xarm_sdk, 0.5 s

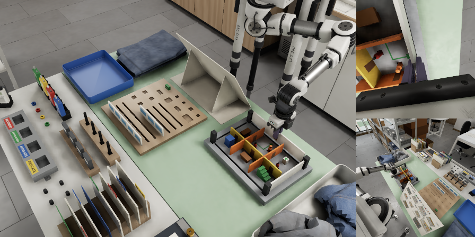R 540 315 77, 0 1 -100, -96 27 0, 5. Base. Camera 1533 595 1138, -54 -44 -71, -64 77 0
arm.set_servo_cartesian([540.4, 315.5, 77.0, 179.9, 0.4, -105.8])
arm.set_gripper_position(42)
base.move(0.0, 0.0, 0.0)

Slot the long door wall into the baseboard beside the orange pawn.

arm.set_servo_cartesian([539.4, 314.5, 61.8, 179.8, 1.0, -105.8])
arm.set_gripper_position(2)
base.move(0.0, 0.1, 0.0)
